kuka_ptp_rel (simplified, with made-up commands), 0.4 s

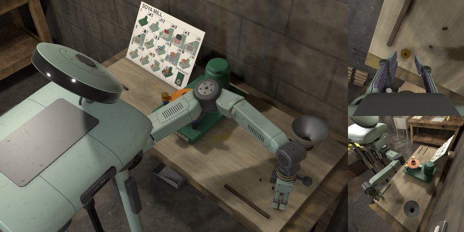R joints 19 106 92 89 74 88 -41, 466 -501 79, 0 0 -100, 92 39 0, 44. Torso joints 588. Base. Camera -312 -705 1285, 53 45 -72, 61 -79 -5

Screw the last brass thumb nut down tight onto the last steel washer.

PTP_REL {A1 0.11, A2 -0.93, A3 1.04, A4 0.66, A5 0.92, A6 -1.12, A7 -1.05}
